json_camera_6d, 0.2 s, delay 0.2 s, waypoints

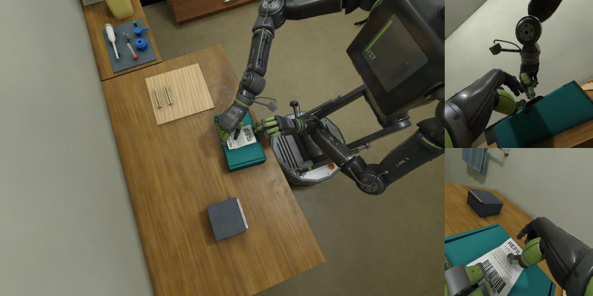R 27 -28 808, -9 65 76, -67 52 -53, 27, tips 19 16 125, 15 72 126, 6 44 74, -10 40 65, -22 39 59. L 134 -68 816, -92 32 23, 31 23 92, 14, tips 15 -32 124, 24 -62 125, 6 -62 125, -10 -40 66, -22 -39 59. Base. Camera 1631, -1 -31 -95
{"right": {"position": [0.027, -0.028, 0.808], "rotation": [0.733, 0.557, -0.390, -0.674, 0.519, -0.526], "gripper": 0.027, "thumb": [0.019, 0.016, 0.125], "index": [0.015, 0.072, 0.126], "middle": [0.006, 0.044, 0.074], "ring": [-0.010, 0.040, 0.065], "little": [-0.022, 0.039, 0.059]}, "left": {"position": [0.134, -0.068, 0.816], "rotation": [-0.246, -0.918, 0.312, 0.314, 0.229, 0.922], "gripper": 0.014, "thumb": [0.015, -0.032, 0.124], "index": [0.024, -0.062, 0.125], "middle": [0.006, -0.062, 0.125], "ring": [-0.010, -0.040, 0.066], "little": [-0.022, -0.039, 0.059]}, "base": [0.000, 0.000, 0.000]}

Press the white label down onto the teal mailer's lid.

{"right": {"position": [0.026, -0.026, 0.819], "rotation": [0.733, 0.561, -0.385, -0.674, 0.519, -0.526], "gripper": 0.030, "thumb": [0.010, 0.013, 0.125], "index": [0.015, 0.072, 0.125], "middle": [0.006, 0.044, 0.074], "ring": [-0.010, 0.040, 0.066], "little": [-0.021, 0.039, 0.059]}, "left": {"position": [0.155, -0.074, 0.817], "rotation": [-0.248, -0.916, 0.316, 0.307, 0.235, 0.922], "gripper": 0.014, "thumb": [0.015, -0.032, 0.124], "index": [0.024, -0.062, 0.125], "middle": [0.006, -0.061, 0.125], "ring": [-0.010, -0.040, 0.066], "little": [-0.021, -0.039, 0.059]}, "base": [0.001, 0.000, 0.000]}
